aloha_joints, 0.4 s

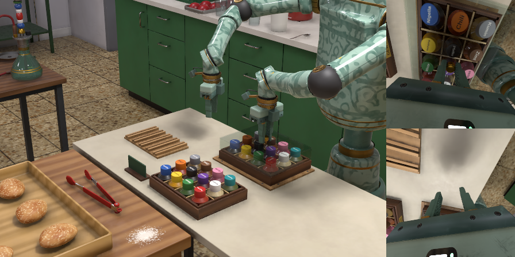R joints 82 40 -106 88 103 -79 -65, 476 -237 115, 0 0 -100, -67 -75 1, 43. L joints 73 13 -102 95 94 -91 43, 371 9 101, 0 0 -100, -95 -33 0, 21. Torso joints 425. Base. Camera 1131 1586 916, -28 -87 -41, -95 31 0
[1.269, 0.227, -1.781, 1.664, 1.648, -1.584, 0.753, 0.19, 1.424, 0.704, -1.852, 1.543, 1.798, -1.371, -1.128, 0.39, 0.425, 0.000, 0.000, 0.000]

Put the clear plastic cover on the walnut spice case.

[1.261, 0.226, -1.783, 1.659, 1.637, -1.578, 0.749, 0.10, 1.424, 0.704, -1.852, 1.543, 1.798, -1.371, -1.128, 0.39, 0.425, 0.000, 0.000, 0.000]
